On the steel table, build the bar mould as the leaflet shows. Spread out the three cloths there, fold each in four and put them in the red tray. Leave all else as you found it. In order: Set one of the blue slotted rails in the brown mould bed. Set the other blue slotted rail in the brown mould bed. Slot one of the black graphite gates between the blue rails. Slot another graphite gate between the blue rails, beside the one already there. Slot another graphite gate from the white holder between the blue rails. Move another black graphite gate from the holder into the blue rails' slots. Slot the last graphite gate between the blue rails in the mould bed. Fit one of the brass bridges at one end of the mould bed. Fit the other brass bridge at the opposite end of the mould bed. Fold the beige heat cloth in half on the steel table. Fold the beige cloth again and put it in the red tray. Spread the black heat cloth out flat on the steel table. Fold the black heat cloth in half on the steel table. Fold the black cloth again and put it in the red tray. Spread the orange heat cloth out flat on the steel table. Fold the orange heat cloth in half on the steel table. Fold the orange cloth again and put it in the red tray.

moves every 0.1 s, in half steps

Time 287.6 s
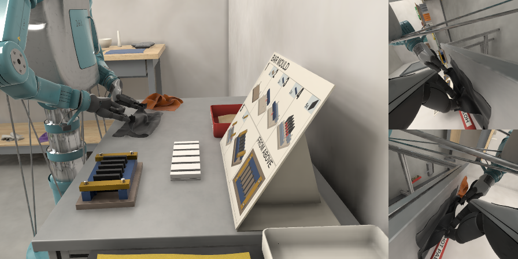C519 R436579515589545490511500599000t515538625i517551626m506545563e389521433 L441579551589545489510504599000t514461625i517447626m506455563e374541645

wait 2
R498500499t504533484i506468482 Lt505466483i506532482
Rt503521490i504481490m500500503 L499500502t504478490i504520490m500501503
R497502497t501500498i500504499m500500506 L499500504t502501498i500497498m500500506
R496502495t501486500i499519501m500499510 L497500505t502516500i499483500m500501510
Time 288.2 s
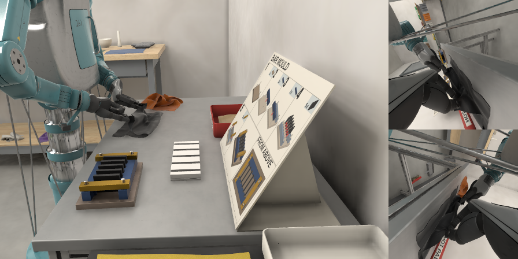C519 R436579515589545490511500599000t514538624i516552626m506545564e389521432 L440579551589545489510504599000t513461625i516447626m506456565e374541645

R495500495t501483500i499521500m500498506 L497500505t502519500i499481500
R493498496499500502500m500499504 L496498507501498502500i499483500
R488498493500498506500t500494500i499506499m500500502 L491496511501498504500t500506500i499494500m500500502
R483496490500498508500 L485494512502500508500
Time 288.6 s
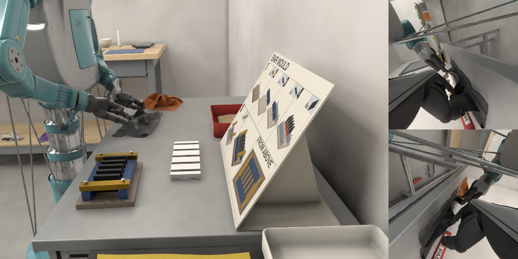C519 R434579514588547490511501599021t515522624i515573625m506543573e388519431 L439579553588546490509504600021t515478624i515428625m506457574e373540647

R478490489501500510500i500499500 L481490513501500512500i500501500
R477486490502502516500m500500501 L479486516502500516500
R481480491504500522500 L485482512502500522500
R487478491503500526500 L492478510503500526500
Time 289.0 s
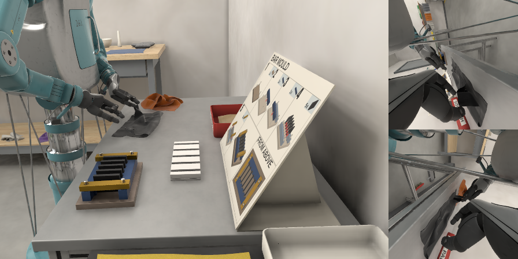C519 R429577512582557491511500599020t515522624i515572625m507543574e387514428 L435577556582556491508504600021t515478624i515428625m506457574e377537652

R496480493502500524500 L496480507502500524500
R499484496503500518500 L497484505503500518500
R498490501
hold
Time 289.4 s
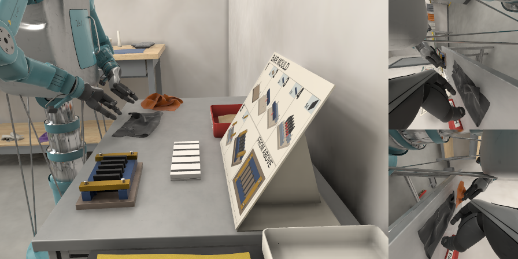C519 R428574511574567492511500599020t515522624i515572625m507543574e389509425 L434574557574567492508503600021t515478624i515428625m506457574e384535654

R500500500
hold
hold
R502500499501502504500 L499500498499502502500
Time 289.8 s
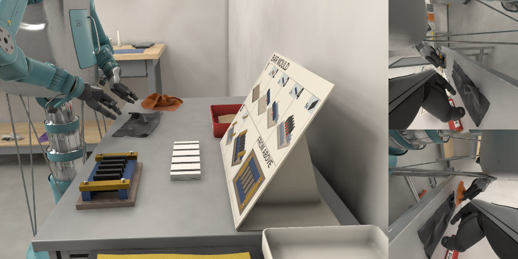C519 R428574511574567492511500599020t515522624i515572625m507543574e389509425 L434574557574567492508503600021t515478624i515428625m506457574e384535654

R506500498502504508500 L499500498498502507500
R512498497504508514500 L501502496495502512500
R515498496505512517500 L502502493492504517500
R517500495506516521500 L502504493491506521500
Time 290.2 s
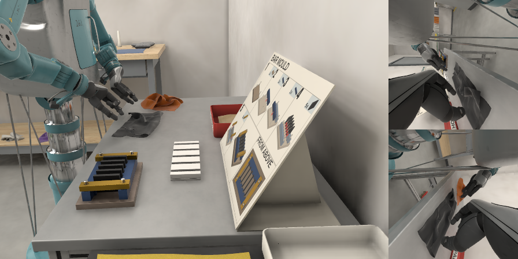C519 R430574510566575489518499598020t515522624i515572625m507543574e390509425 L434574556567573487510508599021t515478624i515428625m506457574e388534655

R519500495509518525500 L502506493492506525500
R521500494509518526500 L502506493490506525500
R523500492507518525500 L502506491490506525500
R523500492507518525500 L502506491490506525500
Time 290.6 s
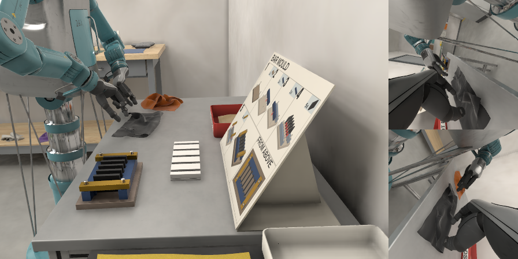C519 R434574508549586486531498595020t515522624i515572625m507543574e394507425 L434576554552583479512517598021t515478624i515428625m506457574e396531657

R521500492509518526500 L504504491490506525500
R521500492509520526500e525486499 L502504491488506524500
R523502492507520525500e528488503 L502506491490506523500
R521504494505518526500 L502508493490506525500
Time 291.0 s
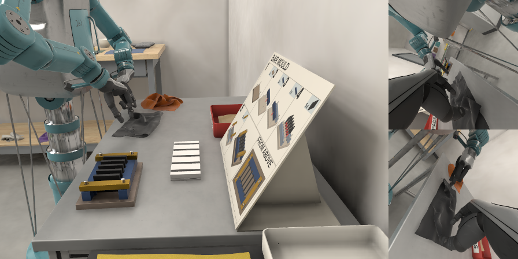C519 R438575507532594486543499590020t515522624i515572625m507543574e399505425 L434577552538588472512525596021t515478624i515428625m506457574e404527657

R520506497503518526500 L504506491490506525500
R522508496503518526500 L504506493488504526500
R522510496501520527500 L502506493488504526500
R522512496499520527500 L503508495488504526500
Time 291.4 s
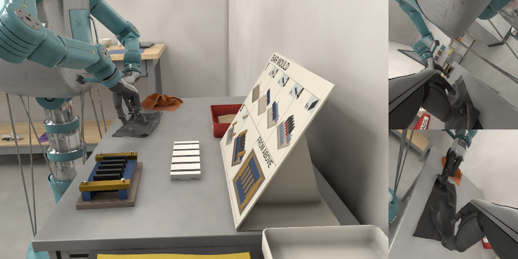C519 R442577506509598484556508583020t515522624i515572625m507543574e404504426 L433579550518591463510536593021t515478624i515428625m506457574e415521657

R520514499499518527500 L505510495488502524500
R518514497499516525500 L507510496490500523500
R514514498499514521500 L508512498491500521500
R510518497500512515500 L509514504494498516500
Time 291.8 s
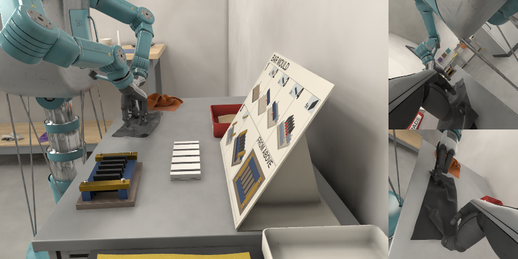C519 R444580506490598484563519576020t515522624i515572625m507543574e410506429 L435581549504590456504544590021t515478624i515428625m506457574e434507649

R505520496501508510500 L508516506497500513500
R499520498 L499516504498500509500
R498520499499502502500 L500512500
R498516499 L498510501e496510499
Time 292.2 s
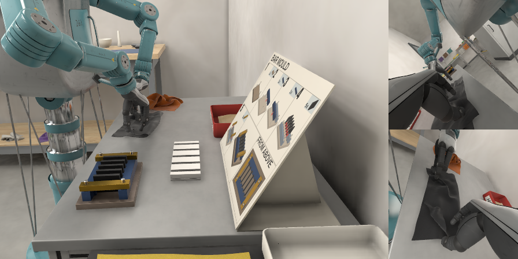C519 R444584505486598484564521574020t515522624i515572625m507543574e411507431 L435584549499589455501545589021t515478624i515428625m506457574e440502643

R499508498500500500500 L498508501e494508502
R500504500 Le496506501
L500504500
R500500500
hold
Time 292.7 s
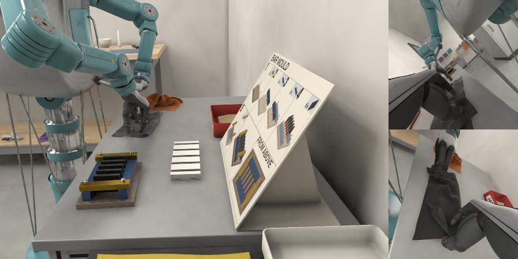C519 R444585505486598484564521574020t515522624i515572625m507543574e411508431 L435584549499589455501545589019t515476624i515428625m506457574e439503643

Lt500503500
R500500500
hold
R498500501 Lt500504501
R496500499
R490500501
R484500500 Lt500504501
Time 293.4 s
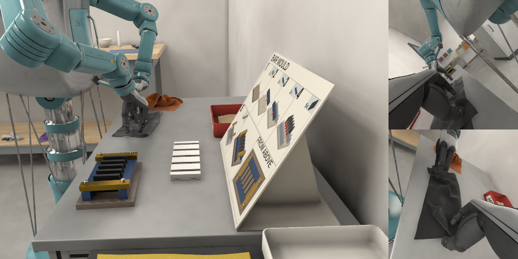C519 R443585505486598484564521574020t515522624i515572625m507543574e410508431 L435584549499589455501545589019t515477624i515428625m506457574e439503643

R480502501
R476502502 Lt500505501
R474500503
R472500503
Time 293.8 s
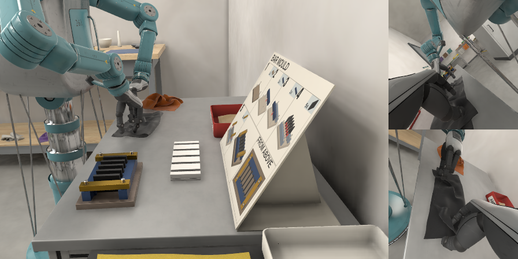C519 R438585505486598484564521574020t515522624i515572625m507543574e408508430 L435584549499589455501545589019t515477624i515428625m506457574e439503643

R472500503
R473500501
R473500499
R474500497500498500500 Lt500506500
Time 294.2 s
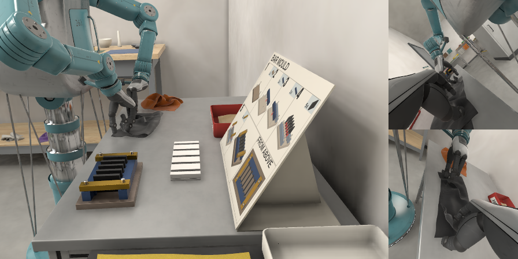C519 R432585506486598484564521574020t515522624i515572625m507543574e405509429 L435584549499589455501545589019t515477625i515428625m506457574e439503643

R474498495501496498500
R475498492501492498500
R477500490502488499500 Lt499506501
R480500489504486499500
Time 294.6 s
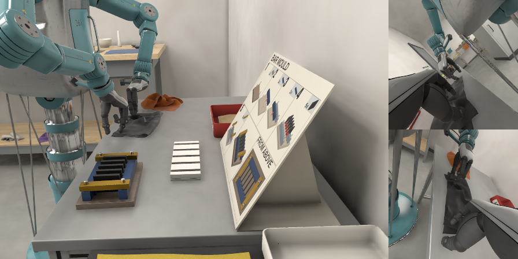C519 R427585504488598484560520578020t515522624i515572625m507543574e402507427 L435584549499589455501545589020t515478624i515428625m506457574e439503643

R487500489503488497500
R492500492501492498500
R495500495502494499500
hold
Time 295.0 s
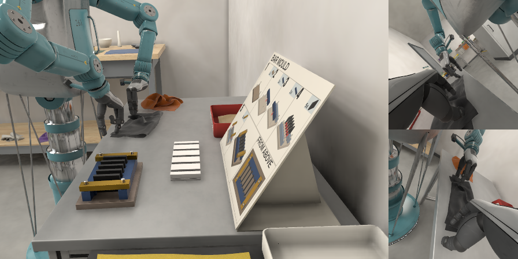C519 R425585503491599486555517582020t515522624i515572625m507543574e400504425 L435584549499589455501545589020t515478624i515428625m506457574e439503643

R500500500500500500500
hold
hold
hold
R500500506
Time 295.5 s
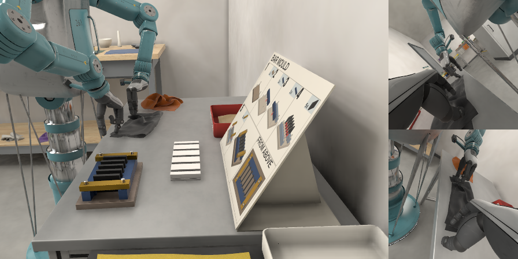C519 R425585503491599486555517582020t515522624i515572625m507543574e400504425 L435584549499589455501545589020t515478624i515428625m506457574e439503643

R499500511
R499502511
R500506506
R501508502 L501502502
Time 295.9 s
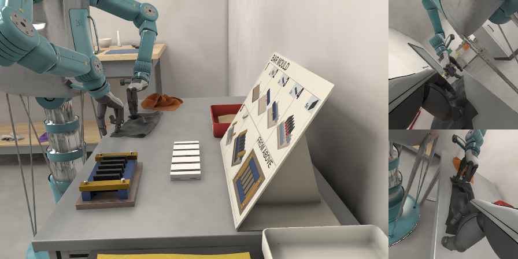C519 R425586504491599486555517582020t515522624i515572625m507543574e400506426 L435584549499589455501545589020t515478624i515428625m506457574e439503643

R500508500
hold
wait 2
R499506498 L500502500
R499508498i499501500 L501500502
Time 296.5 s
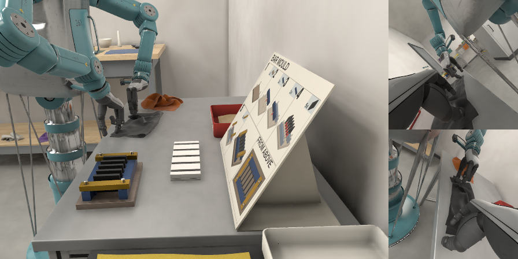C519 R425586505491599486555516582019t515522624i515570625m507543574e400506426 L435584549499589455501545589021t515479625i515428625m506457574e439502643

L502500508e498498507
Ri499502501 L504500514t500504500e496496509
L505502517t500503500e496496509
Ri500503501 L505502517e498494509
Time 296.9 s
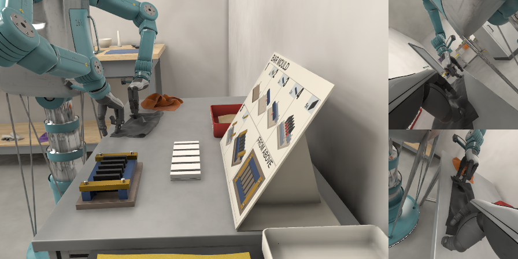C519 R425586505491599487555516582019t515522624i515570625m507543574e400506426 L436584552499589455501545589023t515480625i515428625m506457574e439502645

L507502517t501501500e498494509
Ri500504501 L507502517e496494509
L507500517t500501500e496496509
L505500517e496496509
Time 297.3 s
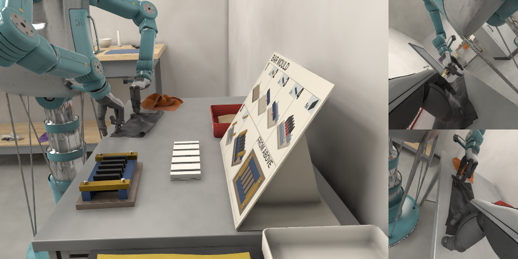C519 R425586505491599487555516582019t515522624i515570625m507543574e400506426 L437584555499589455501545589022t516479624i515428625m506457574e438500647

Ri500505501 L504500515e496496509
L506500515t500501500e498496507
Le499498504
Lt499500500
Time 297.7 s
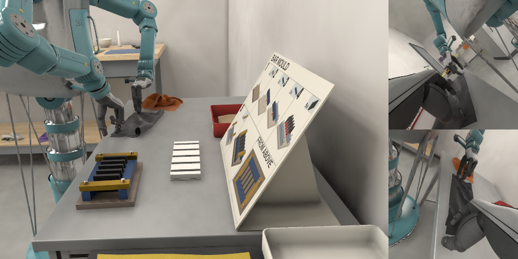C519 R425586505491599487555516582019t515522624i515570625m507543574e400506426 L438584558499589455501545589021t515479624i515428625m506457574e437499649

Ri499506500 L500500500
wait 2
Ri499506501 Lt500500501
hold
R499506498t500496500i500511501 Lt500504500i500496500
R499502498i500512501 L500496500t500505500
R501496498498498501500i500512501 L501492498502502499500t500505500
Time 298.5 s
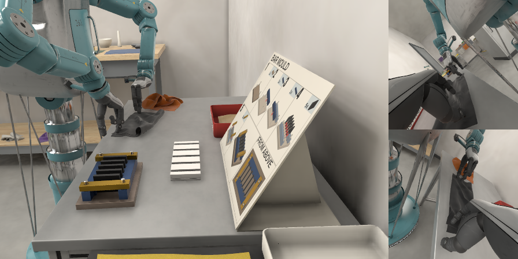C519 R425586505491599486555516582026t515519624i515577626m507543574e400506426 L438583558499589455501545589026t515482625i515425625m506457574e437499649

R504490499500496500500i500509500 L501486496506502500500
R510482499502492499500 L498482492510502499500t501500500
R521474501504488499500i500498500 L497478488516502500500
R534472503506482498500i500494500 L496478485520504499500
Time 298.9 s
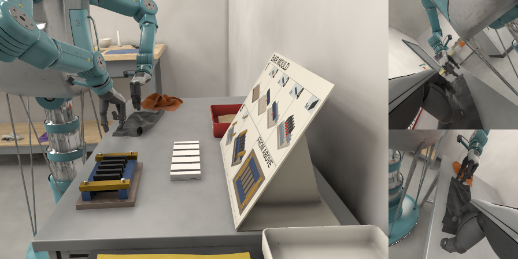C519 R428581505493599488549514586029t515518624i515582626m507543574e401504425 L437579556499593464503536593027t515483625i515424625m506456574e438497650

R549472503510474497500i500493500 L495480481525506499500
R554472502512470497500e533468499 L495482481527506499500
R552474502509472495500e532472502 L495482481525506499500
R544478502507478496500i500499500e523480502 L494484485520506499500
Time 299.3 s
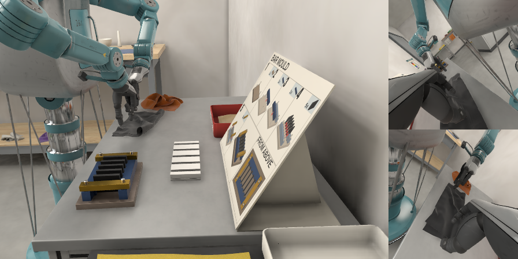C519 R439576506497600493531507595026t515518624i515576626m507543574e407498425 L436576553498598481507519598027t515482625i515424625m506456574e440495647

R530486502506484498500e518486504 L497490488514504498500
R516494500504492499500 L498496492
R506496500 L499498496502500501500
L500500500
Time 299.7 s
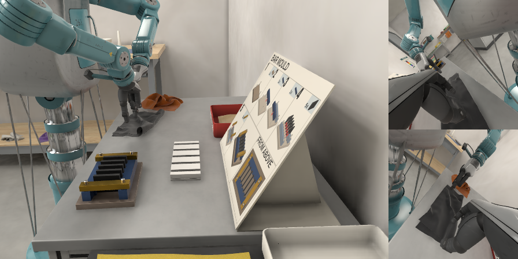C519 R442574506498600496526505596026t515518624i515576626m507543574e410496425 L436575552498599486509514599027t515482625i515424625m506456574e442494644

R500500500
hold
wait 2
R504502507502498499500 L498502494502502499500
R510502514502496499500 L497502488504502499500
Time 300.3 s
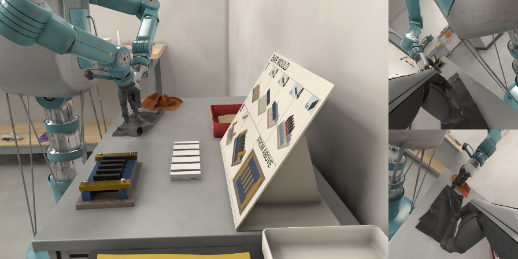C519 R442574506499600496526504597026t515518624i515576626m507543574e410496426 L436575552498599486509514599027t515482625i515424625m506456574e442494644

R519502526502492499500 L496504478508504498500
R526504536504490499500 L496508470512506497500
R531508545506490498500 L494512464514508498500
R531512552504492499500 L493514460514508498500
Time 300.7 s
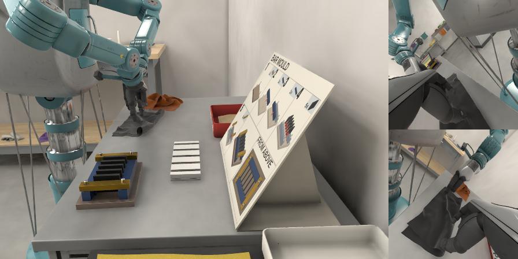C519 R447576514499600499519501598026t515518624i515576626m507543574e417500431 L435577546499600494513506599027t515482625i515424625m506456574e445496636

R527514555504494499500 L494516462512506497500
R522516558502496499500 L495520466508502498500
R516520558 L497522472
R512522553 L496522478500502500500
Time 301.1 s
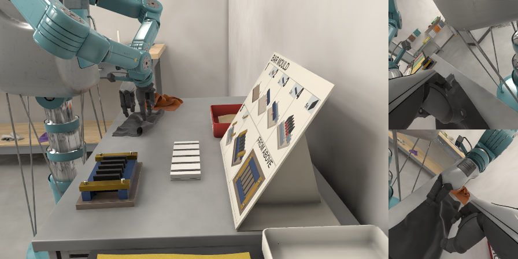C519 R452578524499600500516500599026t515518624i515576626m507543574e425506440 L434580540500600500516500599027t515482625i515424625m506456574e447499626

R507524542 L496520486
R506524529 L498518492500500500500
R503522518 L499518496
R500520508 L499514498
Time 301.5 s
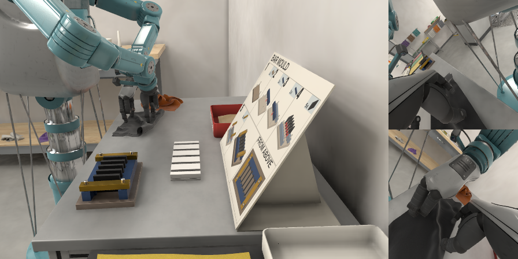C519 R454584532499600500516500599026t515518624i515576626m507543574e428510446 L433585537500600500516500599027t515482625i515424625m506456574e446502623

R499516504 L501510498e493516504
R501510502 L500506500e491518506
Le495512505
L500500500
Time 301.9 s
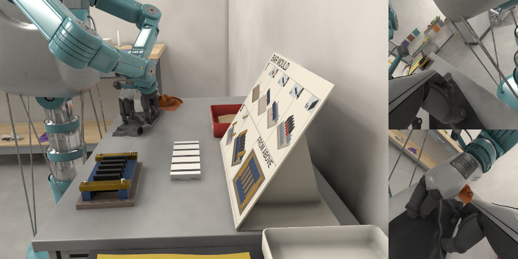C519 R454586533499600500516500599026t515518624i515576626m507543574e428512447 L433586537500600500516500599027t515482625i515424625m506456574e445504624

hold
hold
R500502500
R500504500 L500502500
R500506500 L500506500
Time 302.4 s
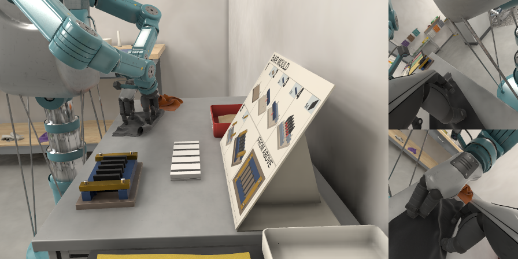C519 R454587533500600500516500599026t515518624i515576626m507543574e428512447 L433586537500600500516500599027t515482625i515424625m506456574e445504624

R500508500 L500508500
R500508500 L500506500
Lt500499499
R499508498t500501500
hold
